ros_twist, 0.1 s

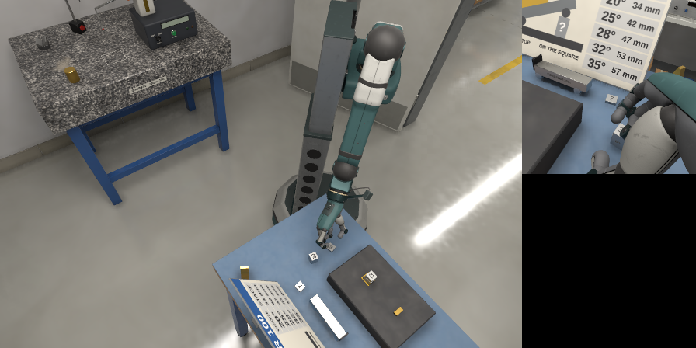R 6 -613 81, 37 -36 -86, -67 -74 2, 24, tips 16 20 107, 17 74 107, 6 43 74. Base. Camera -117 -1122 1047, -13 60 -79, 98 22 0

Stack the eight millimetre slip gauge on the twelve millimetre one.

twist: {linear: {x: -0.114, y: 0.122, z: -0.023}, angular: {x: 0.21, y: 0.19, z: -0.05}}
gripper: {position: 0.023}
thumb: {thumb_x: 0.000, thumb_y: 0.000, thumb_z: 0.000}
index: {index_x: 0.000, index_y: 0.000, index_z: 0.000}
middle: {middle_x: 0.000, middle_y: 0.000, middle_z: 0.000}
cmd_vel: {linear: {x: 0.000, y: 0.000}, angular: {z: 0.00}}
